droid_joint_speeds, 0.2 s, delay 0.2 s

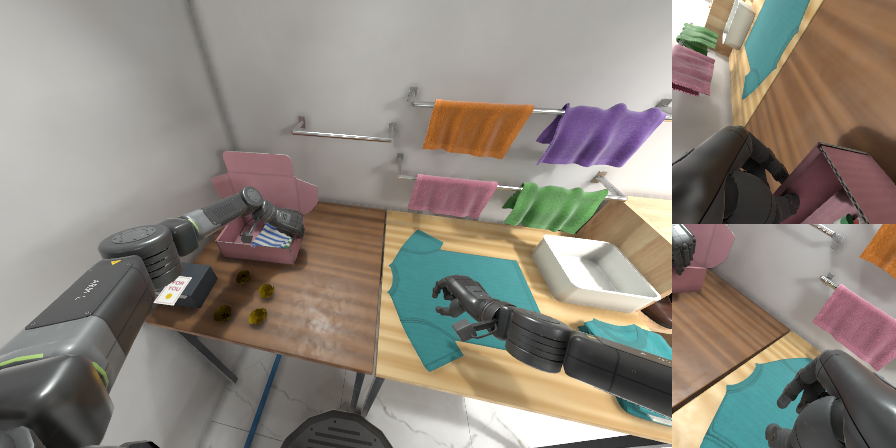R joints 55 70 -86 130 10 -43 82, 404 -196 903, 21 22 -95, 95 19 26, 8, tips 15 30 124, 15 64 125, 7 44 74, -10 40 66, -22 39 59. L joints 70 31 -85 42 125 -52 -107, 634 237 838, 38 0 -93, 0 100 0, 0, tips 15 -38 124, 16 -58 125, 7 -44 68, -10 -40 60, -21 -39 54. Torso joints 337. Base. Head 8 42. Camera 82 11 1434, 72 10 -68, 14 -99 0

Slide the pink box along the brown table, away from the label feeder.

[0.00, 0.00, 0.00, 0.00, 0.00, 0.00, 0.00, 0.91, 0.000, 0.000, 0.000, 0.000, 0.000, 0.000, 0.000, 0.000, 0.000, 0.000, 0.000, 0.000, 0.000, 0.000, 0.000, 0.00, 0.02, -0.06, 0.28, -0.12, 0.17, 0.25, 1.00, 0.000, 0.000, 0.000, 0.000, 0.000, 0.000, 0.000, 0.000, -0.007, 0.000, 0.000, 0.000, -0.001, -0.002, -0.006, 0.000, 0.000, 0.000, 0.00, 0.00, 0.00]
